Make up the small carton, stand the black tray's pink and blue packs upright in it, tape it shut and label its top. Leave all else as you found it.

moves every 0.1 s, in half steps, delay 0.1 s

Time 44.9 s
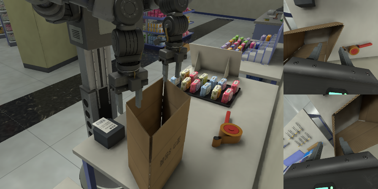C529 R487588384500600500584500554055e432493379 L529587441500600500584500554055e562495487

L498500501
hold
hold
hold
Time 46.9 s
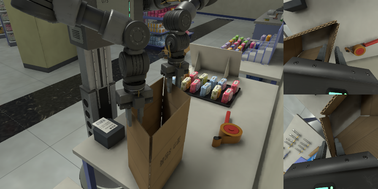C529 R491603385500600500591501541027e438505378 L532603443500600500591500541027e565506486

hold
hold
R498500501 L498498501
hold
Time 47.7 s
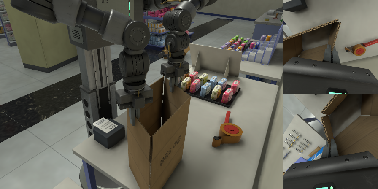C529 R491601385500600500591500541003e438501378 L532601442500600500591500541003e565503487

R499414503 L499414503
R499414503 L499414503e495436519
R498416501 L498416501e493438519
R500434500 L499434498e493450516
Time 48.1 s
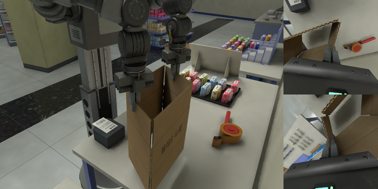C529 R491585385500600500591501541003e435491380 L532584443500600500591500541003e564491490

R500466500 L499466498
hold
hold
hold
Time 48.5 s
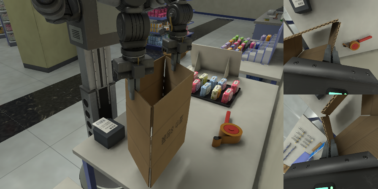C529 R491578385499600500591501541003e434488381 L532578443500600500591500541003e563488491

B499500500
B491500500
R499498503 B476500500
L494496506 B460500500
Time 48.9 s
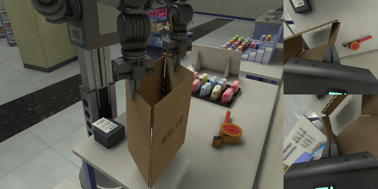C529 R491579385499600500591501541003e433488382 L532578443500600500591500541003e563488492

B451500500
B448500500
B453500500
B464500500
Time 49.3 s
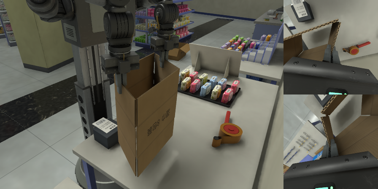C529 R477579399499600500591501541003e419488396 L518578457500600500591500541003e549487506

B480500500
L519512481 B495500498
B501500492
B502500483
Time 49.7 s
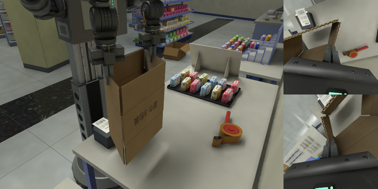C529 R469578408500600499591501541003e413488403 L510577466501600500591499541003e542488513

B500500474
L485490509 B499500466
R486494508 B499500458
R496498500 B500500451
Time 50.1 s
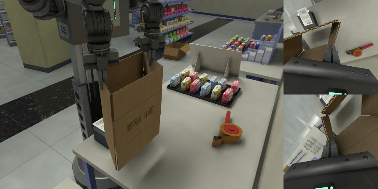C529 R458578404499600499595501533003e398488405 L503578458500600500594500533003e538488501

L503504493 B500500444
R505504492 B500500439
B501500433
B501500427
